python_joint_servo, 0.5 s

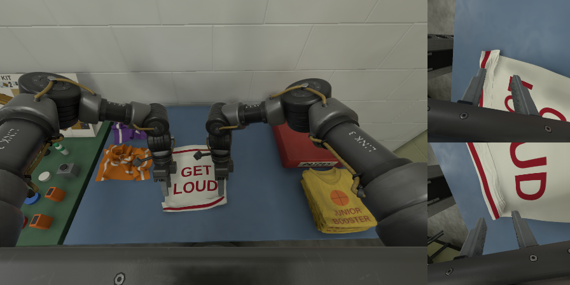R joints 78 -1 -114 79 -71 22 79, 375 -27 862, -49 -2 -87, 87 3 -49, 40. L joints 82 20 -119 96 -66 18 76, 370 179 862, -49 -1 -87, 87 3 -49, 40. Torso joints 825. Base. Head 0 54. Camera 123 0 1510, 58 0 -81, 0 -100 0
right.servo_j([1.368, -0.023, -1.984, 1.380, -1.231, 0.383, 1.375])
right.gripper.move(0.040)
left.servo_j([1.431, 0.350, -2.085, 1.677, -1.148, 0.309, 1.330])
left.gripper.move(0.040)
torso.move(0.825)
base.move(0.000, 0.000, 0.000)
head.move(-0.001, 0.949)

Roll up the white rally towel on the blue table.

right.servo_j([1.389, -0.023, -1.973, 1.733, -1.183, -0.083, 1.716])
right.gripper.move(0.059)
left.servo_j([1.429, 0.353, -2.061, 2.010, -1.115, -0.179, 1.637])
left.gripper.move(0.060)
torso.move(0.823)
head.move(-0.002, 0.949)
